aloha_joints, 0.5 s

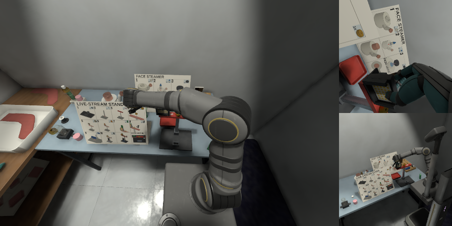R joints -6 20 53 99 -65 84 68, 414 215 1093, 1 -53 -85, 100 -4 3, 11, tips 13 25 104, 21 49 106, 5 49 105. Torso joints 577. Base. Head 2 52. Camera 15 162 1543, 62 2 -78, 4 -100 0
[-0.113, 0.354, 0.926, 1.734, -1.142, 1.460, 1.183, 0.14, 0.013, 0.025, 0.104, 0.021, 0.049, 0.106, 0.005, 0.049, 0.105, 0.577, 0.000, 0.000, 0.000, 0.039, 0.900]

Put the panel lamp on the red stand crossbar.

[-0.124, 0.364, 0.919, 1.747, -1.149, 1.460, 1.210, 0.12, 0.014, 0.025, 0.104, 0.021, 0.049, 0.106, 0.005, 0.049, 0.105, 0.577, 0.000, 0.000, 0.000, 0.037, 0.897]
